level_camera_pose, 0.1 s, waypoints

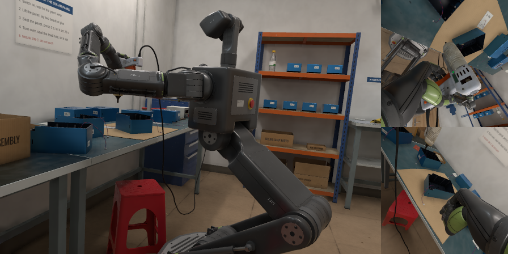R -60 53 1643, -12 99 -3, -97 -13 -20, 0, tips 21 44 80, 18 48 124, 6 43 75, -10 40 66, -22 39 60. L -297 -95 1325, 58 -1 81, -7 -100 4, 51, tips 15 -14 124, 21 -80 126, 4 -80 125, -13 -80 122, -27 -79 109. Base. Camera 965, 1 12 99, 100 -7 0
R485513661488599497403487480000t500500500i500500500m500500500r500500500l500500500 L426476581558499581493400504051t500500500i500500500m500500500r500500500l500500500 B500500500

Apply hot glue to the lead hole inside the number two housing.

R486513662488599496403487480000t500501500r500500501 L427476582558500581494400504035t500493499i500507499m500505499r500502500 B507506500
